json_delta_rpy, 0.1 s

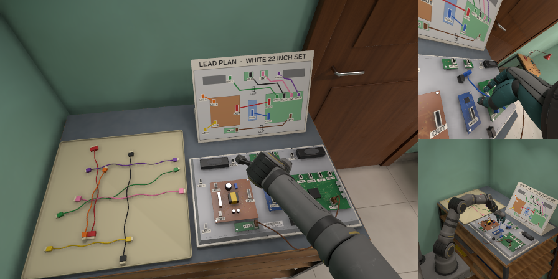R 560 60 956, 0 0 -100, 54 -84 0, 8, tips 13 25 105, 13 53 105, 6 37 62. Base. Camera 255 290 1601, 58 -7 -81, -12 -99 0

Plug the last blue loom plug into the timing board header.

{"arm": {"grip": 0.00, "thumb": {"thumb_x": -0.1, "thumb_y": 3.5, "thumb_z": -0.5}, "index": {"index_x": 0.6, "index_y": -2.7, "index_z": 0.0}}}
